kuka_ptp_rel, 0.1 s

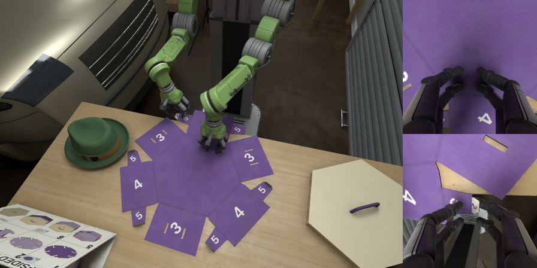R joints 1 -30 63 66 151 122 -131, 425 -151 13, 1 22 -98, -1 -98 -22, 26, tips 18 -20 146, 18 23 147, -18 20 147, -18 -20 147. L joints -19 13 30 57 139 116 -111, 564 41 20, 10 0 -100, -1 -100 0, 24, tips 18 20 147, 18 -20 147, -18 -19 146, -18 19 146. Torso joints 747. Base. Camera 1042 181 868, -52 -20 -83, -27 96 -6

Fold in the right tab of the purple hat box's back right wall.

R: PTP_REL {A1 -2.15, A2 -0.19, A3 0.56, A4 -0.01, A5 -3.13, A6 0.29, A7 1.51}
R: GRIP(22.4)
R: SET_index({index_x 0.0, index_y -2.1, index_z 0.0})
